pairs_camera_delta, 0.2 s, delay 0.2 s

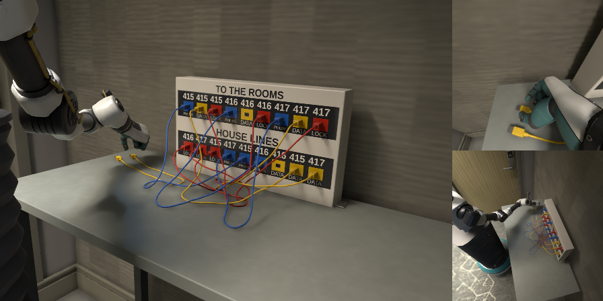R -321 -14 1265, -34 64 69, 85 -12 52, 15, tips 15 26 124, 15 67 125, 6 44 74, -9 40 66, -22 39 59. Base. Camera 1219, 3 -97 -26

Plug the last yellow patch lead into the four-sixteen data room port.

position x=+2 y=+13 z=+5 rotation rx=+0.0 ry=-1.5 rz=-0.3 grip=-1 thumb thumb_x=+0 thumb_y=+0 thumb_z=+0 index index_x=+0 index_y=+0 index_z=+0 middle middle_x=+0 middle_y=+0 middle_z=+0 ring ring_x=+0 ring_y=+0 ring_z=+0 little little_x=+0 little_y=+0 little_z=+0
